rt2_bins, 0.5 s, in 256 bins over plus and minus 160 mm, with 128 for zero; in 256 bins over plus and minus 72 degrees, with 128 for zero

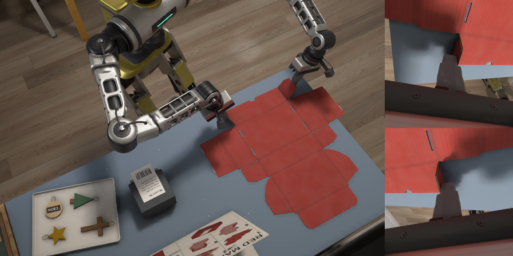R 410 -47 60, 12 31 -94, -36 -87 -33, 0. L 525 230 59, -13 -31 -94, -36 -87 33, 0. Base. Camera 792 -608 1235, -33 34 -88, 76 65 -4

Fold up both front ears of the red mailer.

0 145 170 118 131 126 128 255 111 87 119 125 129 128 255 128 128 128
